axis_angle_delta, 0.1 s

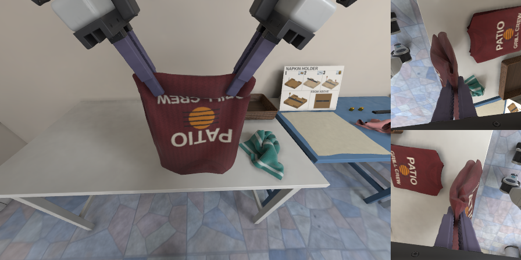R 441 -84 1205, 17 35 -92, -98 -1 -18, 9. L 439 87 1206, 17 -34 -92, 98 1 18, 8. Base. Head 0 42. Camera 150 0 1333, 75 0 -67, 0 -100 0

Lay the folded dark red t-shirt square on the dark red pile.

right position: 0.3 0.0 -0.2; rotation: 0.01 0.71 0.71 0.4; gripper: 0.5
left position: 0.3 0.1 -0.2; rotation: -0.18 0.92 0.34 0.4; gripper: 0.4
base: 4.6 0.0 0.0
head: 0.0 0.1
